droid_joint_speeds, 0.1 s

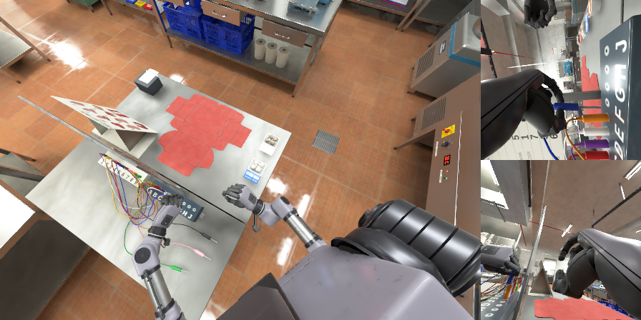R joints -33 -3 106 137 -45 -118, 333 -34 175, 73 63 -28, 44 -10 89, 8, tips 15 30 108, 22 63 109, 5 43 74, -11 40 66, -27 38 60. L joints -13 12 110 84 -46 -133, 466 159 141, 89 -20 -42, 8 95 -30, 1, tips 13 -35 108, 22 -55 110, 5 -46 63, -12 -43 56, -28 -41 51. Torso joints 577. Base. Head -34 69. Camera 206 -32 861, 30 -20 -93, -57 -82 0

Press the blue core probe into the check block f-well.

[0.00, -0.01, 0.00, -0.01, 0.00, 0.00, 0.91, 0.000, 0.000, 0.000, 0.000, 0.000, 0.000, 0.000, 0.000, 0.000, 0.000, 0.000, 0.000, 0.000, 0.000, 0.000, 0.00, 0.05, -0.11, 0.32, 0.04, -0.12, 1.00, 0.000, 0.000, 0.000, 0.000, 0.000, 0.000, 0.000, 0.000, 0.000, 0.000, 0.000, 0.000, 0.000, 0.000, 0.000, 0.000, 0.000, 0.000, 0.00, 0.00, 0.00]
